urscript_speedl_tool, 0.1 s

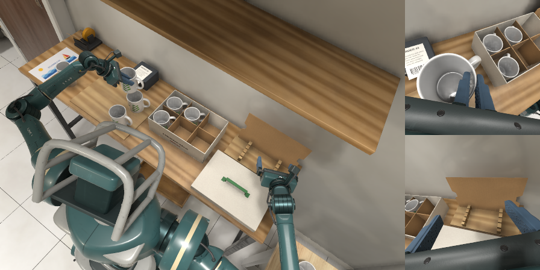R 365 851 392, 18 47 86, 98 0 -21, 110. L -228 915 797, 63 74 22, 32 1 -95, 10. Base. Camera 1149, 9 86 50, 99 -11 0

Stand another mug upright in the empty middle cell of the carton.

speedl(in_tool([0.000, 0.000, 0.000, 0.00, 0.00, 0.00]), a=5) # right
rq_move(0) # right
speedl(in_tool([0.099, 0.194, 0.094, 0.27, -0.03, -0.27]), a=5) # left
rq_move(255) # left
set_base([0.000, 0.000, 0.00])
